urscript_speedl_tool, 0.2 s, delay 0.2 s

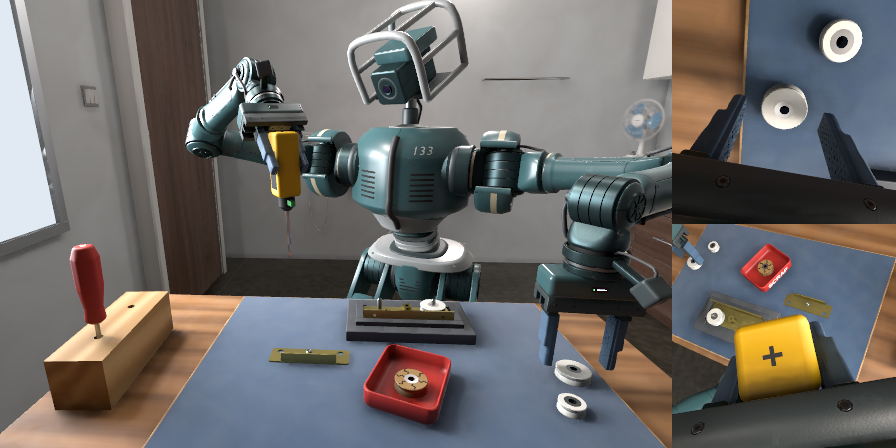R -80 74 642, 34 71 -61, -88 1 -47, 42. L 316 306 442, 0 100 0, -99 0 14, 64. Base. Camera 1147, 0 27 96, 100 1 0

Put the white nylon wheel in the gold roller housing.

speedl(in_tool([0.000, 0.000, 0.000, 0.00, 0.00, 0.00]), a=5) # right
rq_move(189) # right
speedl(in_tool([-0.003, 0.004, 0.070, -0.03, 0.02, 0.00]), a=5) # left
rq_move(185) # left
set_base([0.000, 0.000, 0.00])
